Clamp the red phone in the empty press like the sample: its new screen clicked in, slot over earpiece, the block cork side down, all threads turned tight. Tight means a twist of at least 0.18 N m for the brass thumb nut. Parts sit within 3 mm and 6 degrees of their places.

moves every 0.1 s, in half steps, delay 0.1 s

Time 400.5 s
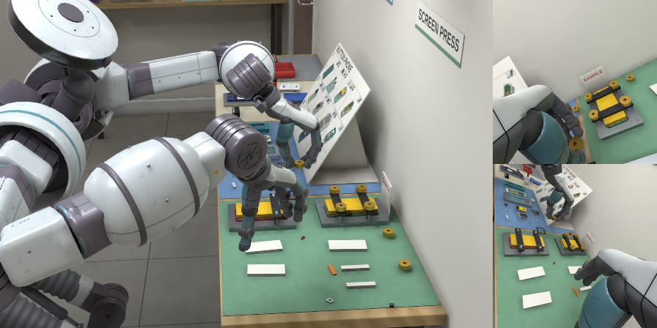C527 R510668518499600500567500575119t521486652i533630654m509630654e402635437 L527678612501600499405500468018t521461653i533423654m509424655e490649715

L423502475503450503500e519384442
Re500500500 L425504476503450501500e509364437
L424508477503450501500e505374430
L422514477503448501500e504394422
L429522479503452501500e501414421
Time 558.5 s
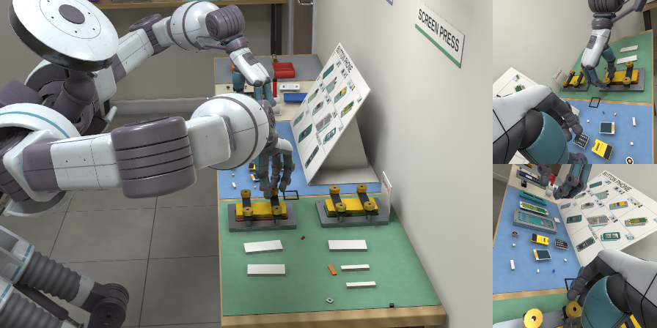C527 R514693604500600500556500583031t521532653i534582655m509583654e464609476 L502667666499600500426499567030t522467653i534417655m509417654e421644774

hold
hold
R498502518504500499500
R497502533505500496500
R503502533505500496500
R512500528505500496500
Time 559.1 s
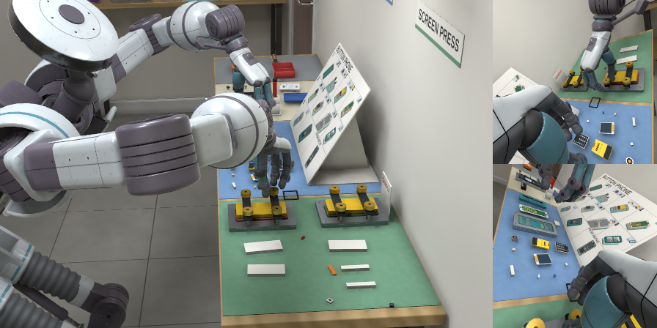C527 R513694609502600503556497583037t522526654i534583655m509583654e466609479 L502667665499600500426499567030t522467653i534417655m509417654e421644773

R519500523t500508499
R525500516502500499500t497511499
R530500506t494513498
R530502495t491510498
R528502484t488509498
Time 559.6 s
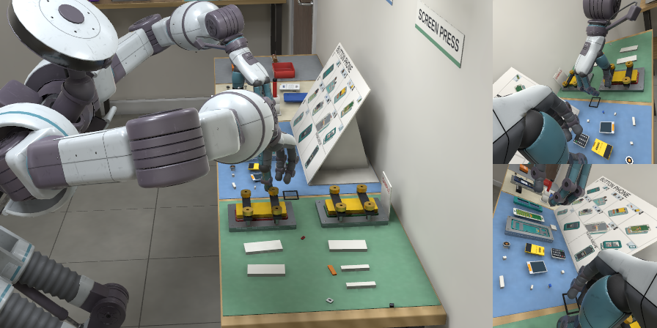C527 R518693613502600504556495583026t529538653i534583655m509583654e469609483 L502667666499600500426500567030t522467653i534417655m509417654e421644774

R521502475t487502499
R509504473t490495500e490518478
R497502474t494492501e485512476
R488502479t498491502e484504478
R482500485t502490502e485502482
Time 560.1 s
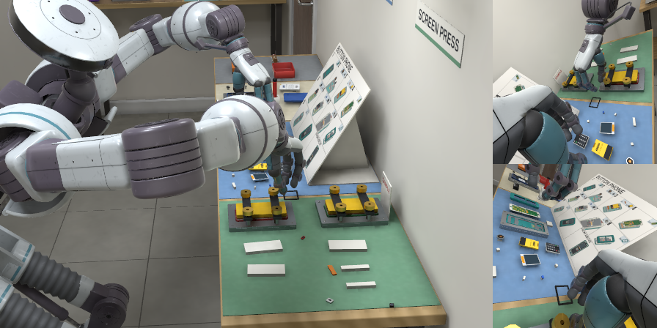C527 R520694607503600504556495583025t514538652i534583655m509583654e466611478 L502667665499600500426499568030t522467653i534417655m509417654e422644773

R477500496t504492502
R475500503t506494501
R477500513t509497501
R482500521t510501501
R492500526t510505500
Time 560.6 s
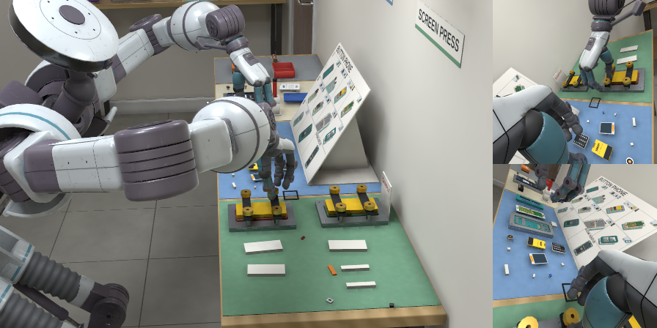C527 R515694608503600504556495583040t517523654i534583655m509583654e465610477 L502667665499600500426499568030t522467653i534417655m509417654e422644773

R503500526t508509499
R513500523t505512499
R521500518t501514498
R526500508t496513498
R528500496t494509498
